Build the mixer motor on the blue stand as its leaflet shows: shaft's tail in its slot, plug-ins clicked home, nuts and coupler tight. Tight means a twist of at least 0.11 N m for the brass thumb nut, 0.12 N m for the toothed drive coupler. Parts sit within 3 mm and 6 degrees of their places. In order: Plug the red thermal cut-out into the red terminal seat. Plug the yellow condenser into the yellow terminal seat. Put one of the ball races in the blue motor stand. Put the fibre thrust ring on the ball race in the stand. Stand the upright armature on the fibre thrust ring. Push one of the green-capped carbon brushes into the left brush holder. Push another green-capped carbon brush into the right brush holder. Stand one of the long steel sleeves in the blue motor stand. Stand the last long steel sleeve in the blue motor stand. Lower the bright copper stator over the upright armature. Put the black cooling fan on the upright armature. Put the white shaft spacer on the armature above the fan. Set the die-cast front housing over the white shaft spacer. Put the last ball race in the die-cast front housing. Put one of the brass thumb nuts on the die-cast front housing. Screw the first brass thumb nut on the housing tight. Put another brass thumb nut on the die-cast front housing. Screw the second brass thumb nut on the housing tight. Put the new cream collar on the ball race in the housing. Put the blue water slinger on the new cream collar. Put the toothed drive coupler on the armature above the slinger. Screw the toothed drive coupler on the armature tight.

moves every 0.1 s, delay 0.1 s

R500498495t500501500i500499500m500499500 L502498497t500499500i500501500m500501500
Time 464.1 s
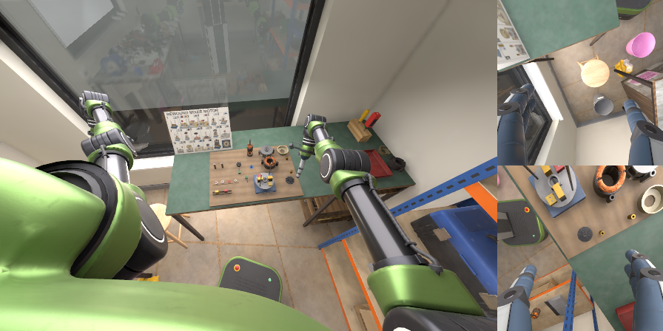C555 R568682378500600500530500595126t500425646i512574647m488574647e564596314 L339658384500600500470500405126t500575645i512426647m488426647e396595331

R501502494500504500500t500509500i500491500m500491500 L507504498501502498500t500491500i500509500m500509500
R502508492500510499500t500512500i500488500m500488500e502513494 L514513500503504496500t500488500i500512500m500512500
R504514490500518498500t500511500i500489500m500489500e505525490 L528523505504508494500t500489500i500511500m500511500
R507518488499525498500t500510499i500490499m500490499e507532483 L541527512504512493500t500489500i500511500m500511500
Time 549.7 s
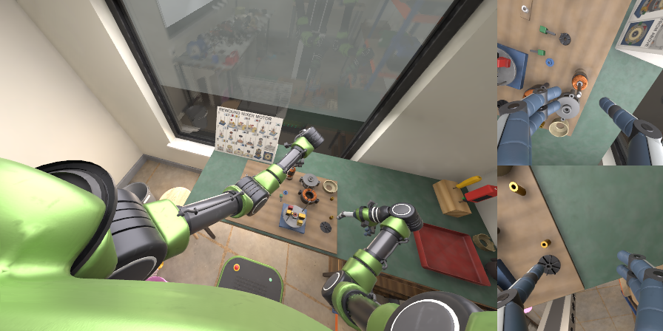C555 R620701304503600499584497446108t500437645i512562646m488562646e568655240 L562678384500600498505502600056t500537646i512464647m488464647e498627308

L499509499
L499519499
L498526498
L498527498
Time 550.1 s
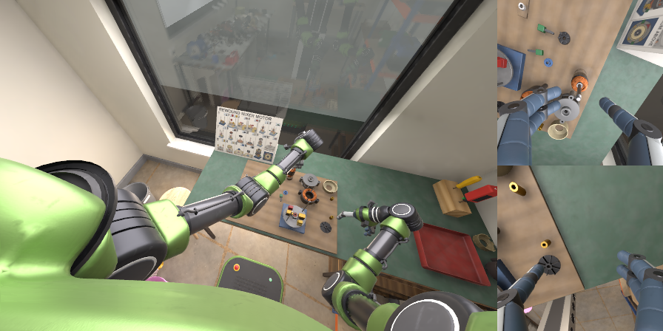C555 R620701304503600499584497446108t500437645i512562646m488562646e568655240 L562682384500600498505502600056t500537646i512464647m488464647e498627308

L498529499
L499530499
L499529499
L498528499
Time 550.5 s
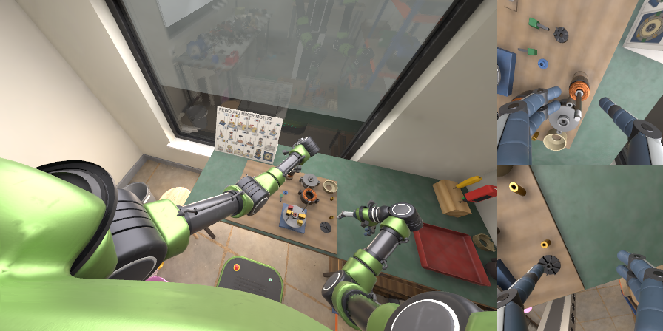C555 R620701304503600499584497446108t500437645i512562646m488562646e568655240 L562693384500600498505502600056t500537646i512464647m488464647e498627308

L498523499
L498518499
L499512499
L499508499
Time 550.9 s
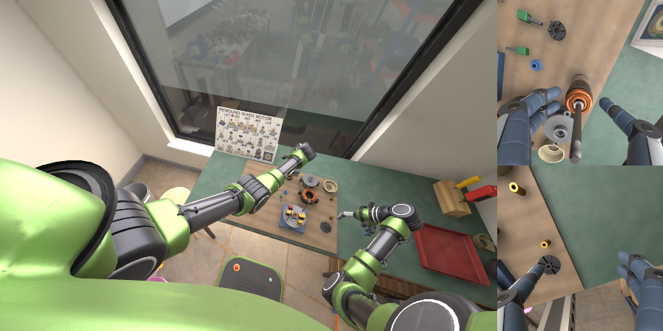C555 R620701304503600499584497446108t500437645i512562646m488562646e568655240 L562701383500600498505502600056t500537646i512464647m488464647e499625309

L499505499
L498504499
hold
hold
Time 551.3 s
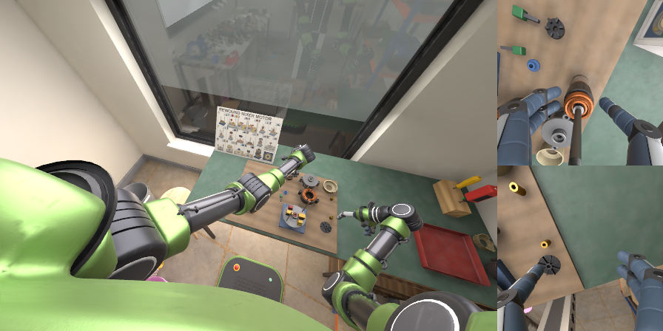C555 R620701304503600499584497446108t500437645i512562646m488562646e568655240 L562703383500600498505502600056t500537646i512464647m488464647e500624310

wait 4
L498498499
hold
hold
hold
Lt500495500i500504500m500504500
Lt500488500i500512500m500512500
Lt500488500i500512500m500512500
